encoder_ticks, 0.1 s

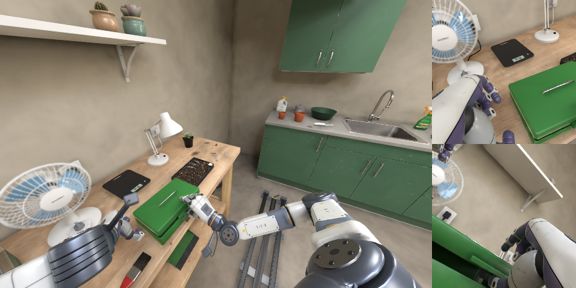R joints 30 56 -77 109 -84 -50 134, 541 -164 95, 84 33 -44, 41 16 90, 27, tips 15 17 124, 15 75 125, 6 43 74, -10 40 66, -21 39 60. L joints 72 32 -82 129 -148 92 -58, 484 16 184, 18 -43 -89, -93 -37 -1, 29, tips 16 -17 107, 16 -77 107, 7 -44 74, -10 -40 66, -21 -40 59. Torso joints 777. Base. Camera 125 -50 634, 72 -48 -50, -56 -83 0
2394,2691,1176,3292,1092,1483,3573,27,15,17,124,15,75,125,6,43,74,-10,40,66,-21,39,60,2872,2416,1111,3516,364,3096,1384,29,16,-17,107,16,-77,107,7,-44,74,-10,-40,66,-21,-40,59,777,0,0,2048

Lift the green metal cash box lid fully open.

2404,2702,1188,3319,1137,1506,3538,25,15,19,124,15,75,125,6,43,74,-10,40,66,-21,39,59,2855,2457,1112,3569,344,3089,1407,29,16,-17,107,17,-78,107,7,-44,73,-10,-40,66,-21,-39,59,777,0,0,2048
